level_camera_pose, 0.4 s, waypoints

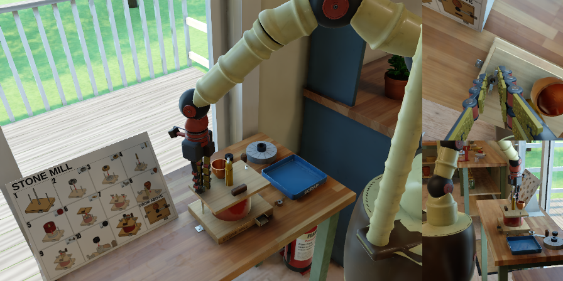R -69 740 849, -1 100 0, 48 1 88, 17. Camera 892, -3 56 83, 100 5 0
R483685462499600500548501588017

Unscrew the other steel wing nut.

R483685462500600500546501589054
